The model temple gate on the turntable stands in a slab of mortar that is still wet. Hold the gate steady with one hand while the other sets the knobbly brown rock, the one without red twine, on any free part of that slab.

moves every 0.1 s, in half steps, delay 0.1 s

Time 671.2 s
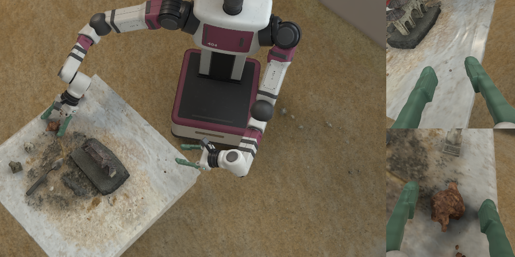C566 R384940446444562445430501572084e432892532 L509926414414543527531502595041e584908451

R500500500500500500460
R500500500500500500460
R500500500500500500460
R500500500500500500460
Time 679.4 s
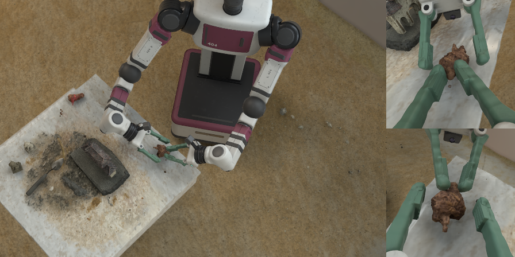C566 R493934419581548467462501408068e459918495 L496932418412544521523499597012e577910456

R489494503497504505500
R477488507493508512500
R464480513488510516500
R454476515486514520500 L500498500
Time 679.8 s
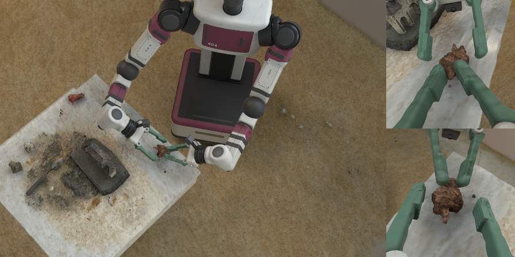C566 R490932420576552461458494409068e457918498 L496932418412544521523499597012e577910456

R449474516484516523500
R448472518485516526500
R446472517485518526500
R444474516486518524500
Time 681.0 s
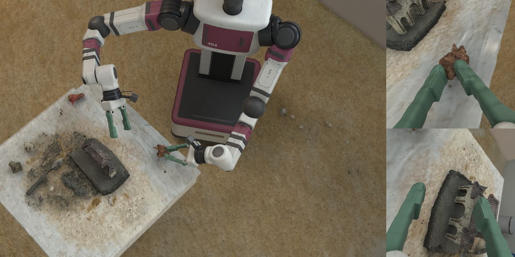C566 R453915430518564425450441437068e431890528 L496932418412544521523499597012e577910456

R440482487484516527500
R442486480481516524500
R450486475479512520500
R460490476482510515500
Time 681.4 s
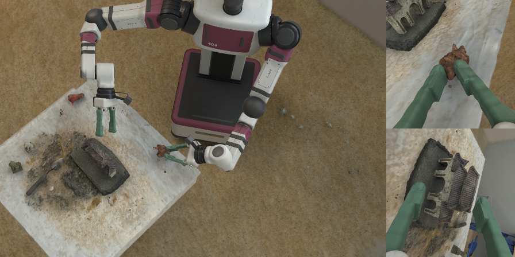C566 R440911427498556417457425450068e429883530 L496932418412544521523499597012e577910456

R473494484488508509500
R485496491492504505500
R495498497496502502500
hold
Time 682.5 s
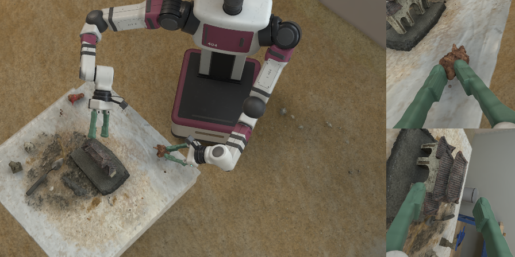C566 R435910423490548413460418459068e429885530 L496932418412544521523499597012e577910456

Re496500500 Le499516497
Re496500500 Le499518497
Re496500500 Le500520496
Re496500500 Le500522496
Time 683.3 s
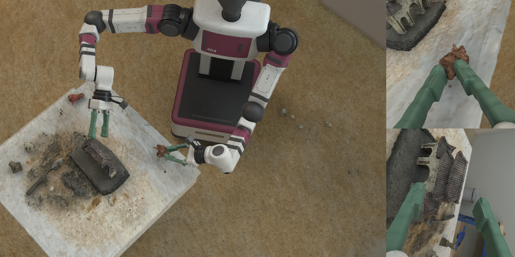C566 R435910423490548413460418459068e427885530 L496932418413544521523499597012e577919455

Re498502499 L500496500e499528490
Re498504499 Le499526490
Re500506500 Le499524490
Re500506500 Le499524490
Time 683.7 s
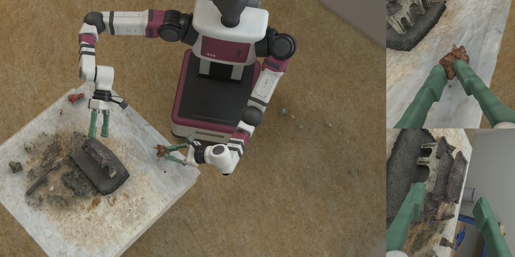C566 R435910423490548413460418459068e427886529 L496932418413544521523499597012e577925453

Re500508500 Le497524489
Re501510498 Le498522487
Re503512499 Le498522487
Re503514499 L500500500500500500500e498522487
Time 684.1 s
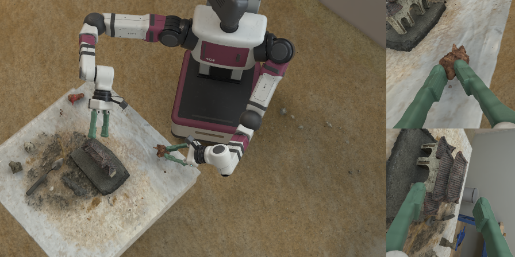C566 R435910423490548413460418459068e427888529 L496932418413544521523499597012e577931451

Re503518499 Le498522487
Re502522497 Le498520487
Re502524497 Le498520487
Re502528497 Le498518487
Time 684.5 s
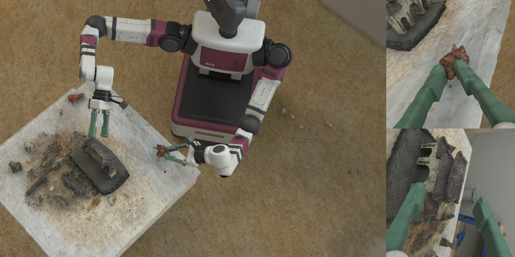C566 R435910423490548413460418459068e428892529 L496932418413544521523499597012e576935448

Re501532494 Le498518487
Re501536491 Le498516487
Re500540488 Le498516487
Re499544486 Le498516487
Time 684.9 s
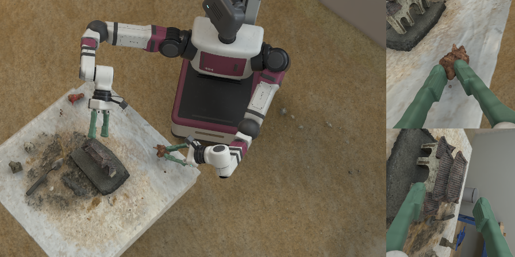C566 R435910423490548413460418459068e428899527 L496932418413544521523499597012e576939445

Re499546483 Le498516487
Re498546480 Le499514490
R500500500e499544478 Le499512490
Re500536481 Le500510493
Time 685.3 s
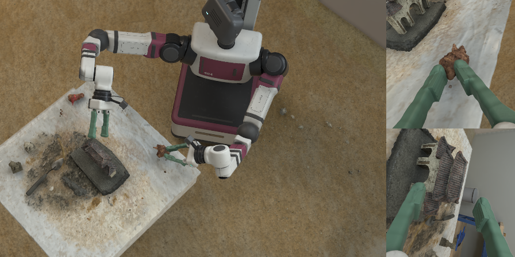C566 R435910423491548413460418459068e428908524 L496932418413544521523499597012e576943443

Re500528484 Le500508493
Re499524486 L502500501e500506496
Re501520487 Le500506496
R500502500e502516489 L500500500e499504497
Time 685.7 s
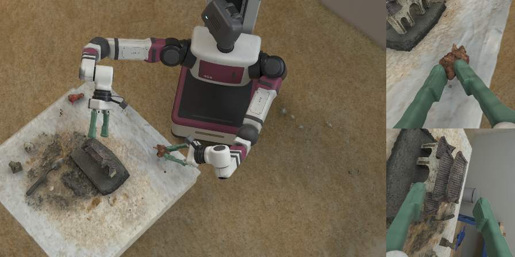C566 R435910423491548413460418459068e428915520 L496932418413544521523499597012e575944441

Re500514493 Le499504497
L500502500
hold
hold
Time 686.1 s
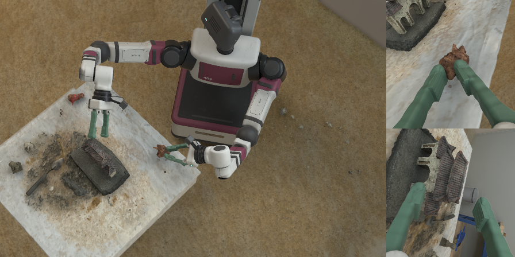C566 R435910423491548413460418459068e428918518 L496932418413544521523499597012e575945441

hold
R501506491 L490500497499496502500
R501510482 L482500491501492503500
R499516474 L467500485501486505500
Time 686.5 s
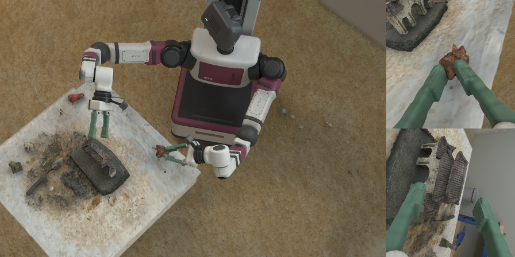C566 R435911422491548413460418459068e428920515 L494932417412543518520499598012e574945441

R500518469 L451498480499478509500
R498514473 L441498474499472509500
R498510480 L437498472499470509500
R500508484 L436496474498470511500
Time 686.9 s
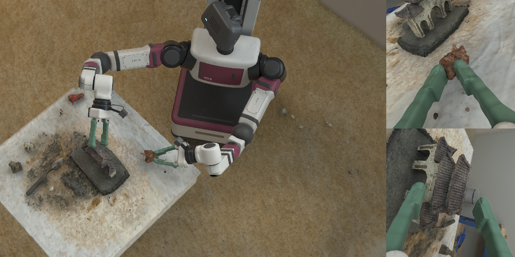C566 R435914416491548413460418459068e428925509 L484932412408539504504500600012e570946443

R500510484 L438496475498472511500
R499508486 L448500478499476509500
R498506487500498500477 L461502484499482506500
L468500488500486504500
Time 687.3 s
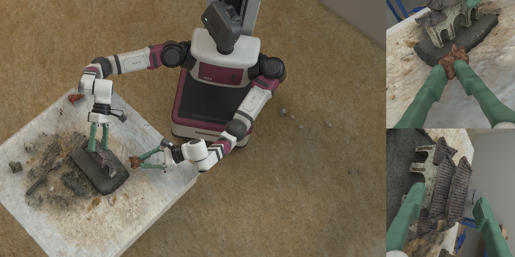C566 R434916413491548413460418459068e429928506 L472932407406533486486500599012e564945447

L469500489501490503500
L474502494501492503500
R500500500 L480502495499492502500
L489502496
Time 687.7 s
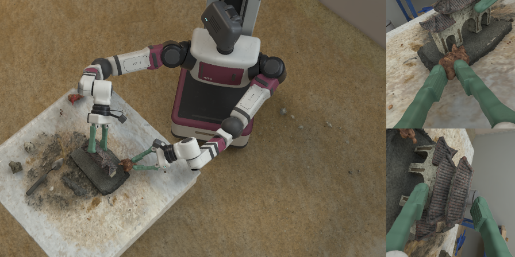C566 R434917412491548413460418459057e429928505 L465932405407531479478500598012e560942448

hold
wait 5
R502498501
R502496501 L502496501
hold
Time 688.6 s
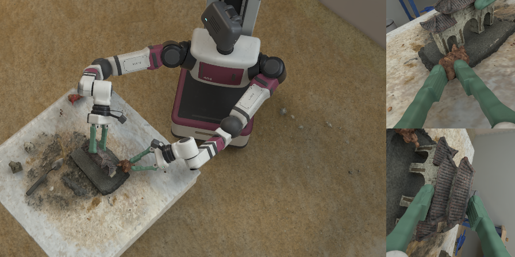C566 R434917412491548413460418459046e429928505 L464933405407531478477500597012e559941449

hold
hold
L494500499499500502500
L488502497
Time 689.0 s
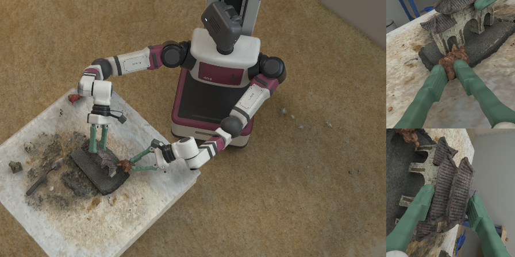C566 R434917412491548413460418459046e429928504 L464932405407531478477500597012e559941449

L483502497
L483502497
L486504496
L490506497
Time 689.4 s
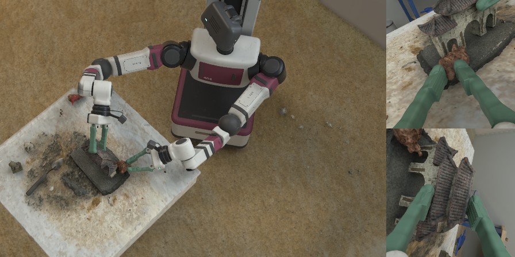C566 R434917412491548413460418459046e429928504 L461933404407530478477500597012e557937450

L496506500
L497504501499500502500
hold
hold
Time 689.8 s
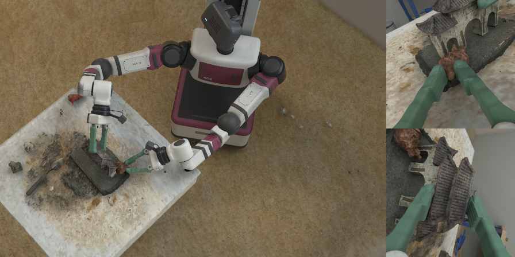C566 R434917412491548413460418459046e429928504 L459935404407529478477500597012e556936450

hold
hold
R502496501500500500496
hold
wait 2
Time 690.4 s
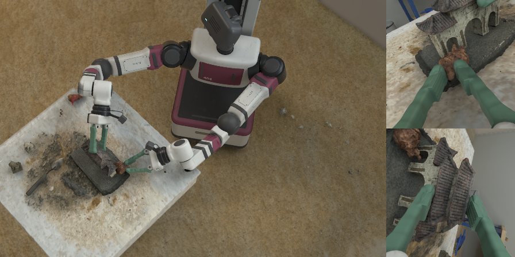C566 R434917412491548413460418459045e429928504 L459935404407529478477500597012e556936450

L500500500500500500516
hold
hold
hold
R501498503
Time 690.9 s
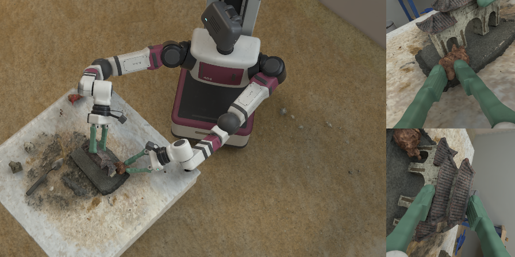C566 R434917412491548413460418459044e429928504 L459935403407529478477500597012e556936450

hold
hold
L502498501
hold
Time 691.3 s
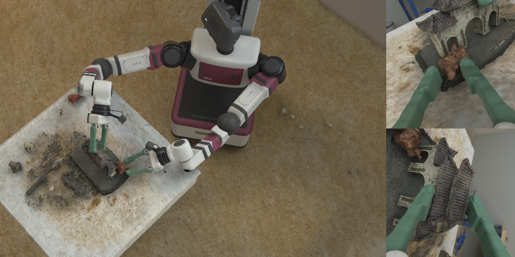C566 R434917412491548413460418459044e429928505 L459935403407530478477500597029e556936450

hold
L510494503
L523488504500500500540
L537482504502500497540
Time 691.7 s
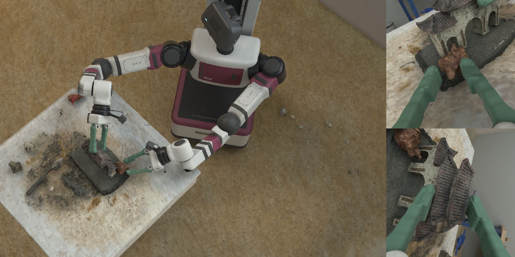C566 R434917412491548413460418459044e429928505 L461934404407530478477500597029e557939450

L548474505502502492540
L558466504503504488540
L566460499503506483540
L566458499503506483540
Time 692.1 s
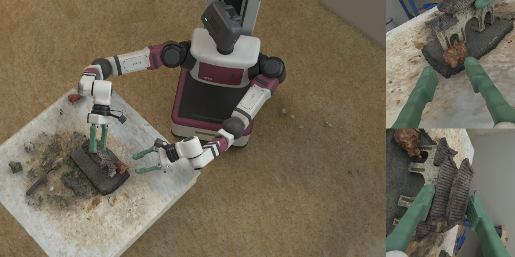C566 R434917412491548413460418459044e429928505 L470929405409535479478500598044e562940447

L560462501505506484540
L543470502503504488539
L527480502502502492500
L513490501
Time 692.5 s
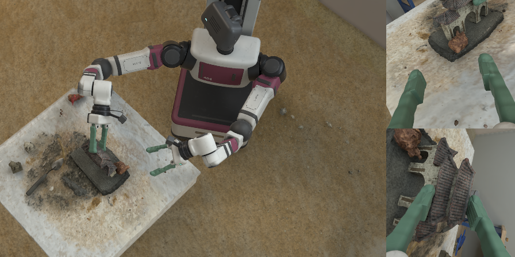C566 R434917412491548413460418459044e429928505 L482922404412545483481500598080e568934442

hold
hold
hold
R502498501500500500519
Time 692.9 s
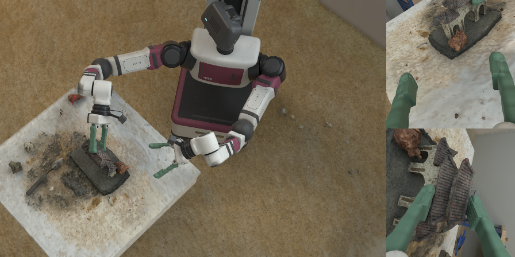C566 R434917412491548413460418459044e429928505 L484921404413547484482500598100e569933441

hold
hold
hold
hold
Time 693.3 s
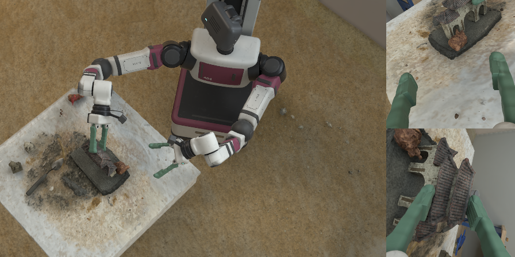C566 R434917412491548413460418459044e429928505 L484921404413547484482500598100e569933441

hold
R500500500
hold
R501496505
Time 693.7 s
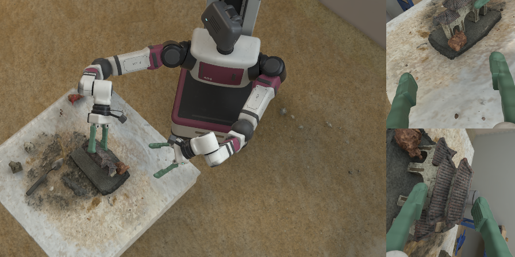C566 R434916412491548413460418459063e429928505 L484921404413547484482500598100e569933441

R502492513
R502486527500500500536
R503478539
R506470545
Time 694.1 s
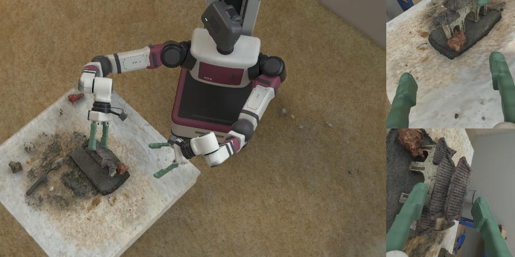C566 R435915415491548413460418459063e429926508 L484921404413547484482500598100e569933441

R506466548
R507470544
R504478533500500500500
R501488517
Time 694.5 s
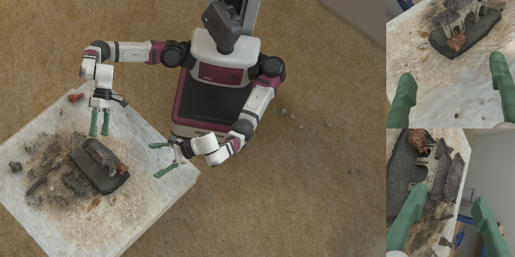C566 R436908425491548413460418459063e428916520 L484921405413547484482500598100e569933441

hold
R500498500
hold
hold
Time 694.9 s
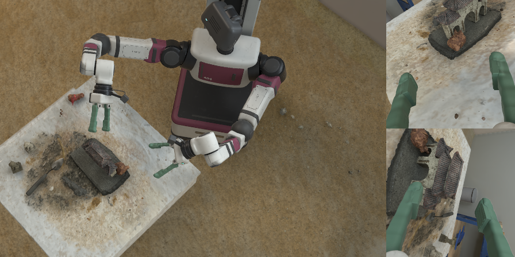C566 R436906428491548413460418459079e428913523 L484921404413547484482500598100e569933441

hold
hold
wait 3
R500502500
hold
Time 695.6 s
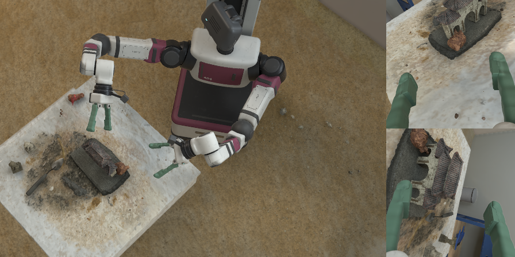C566 R436906427491548413460418459099e428913523 L484921404413547484482500598100e569933441

hold
hold
hold
hold
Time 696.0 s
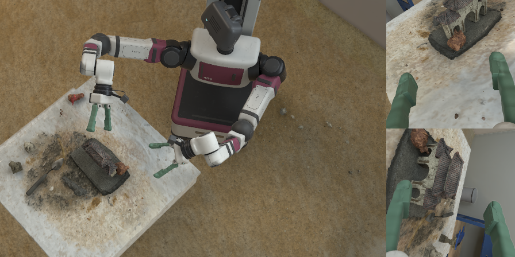C566 R436907427491548413460418459099e428913523 L484921404413547484482500598100e569933441

hold
hold
hold
hold
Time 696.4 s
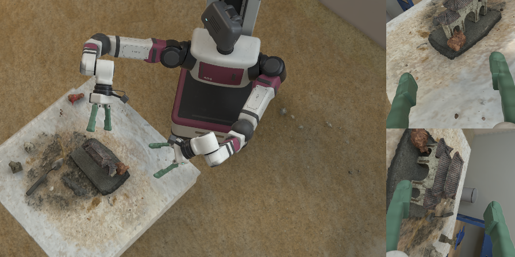C566 R436907427491548413460418459099e428913523 L484921404413547484482500598100e569933441

hold
hold
R500500500
done
